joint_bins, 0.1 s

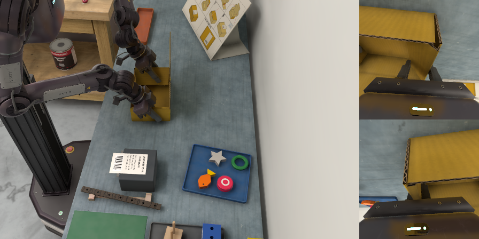R joints -20 0 -28 100 36 -46 -5, 413 -103 23, 53 -5 -85, 9 100 0, 9. L joints 60 40 -115 106 -13 -53 118, 423 93 51, 54 -11 -84, 9 99 -7, 44. Torso joints 882. Base. Camera 405 -955 1020, 7 64 -77, 100 -8 2

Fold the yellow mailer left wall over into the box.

128 128 128 128 128 128 128 0 125 123 132 123 121 124 130 102 128 128 128 128
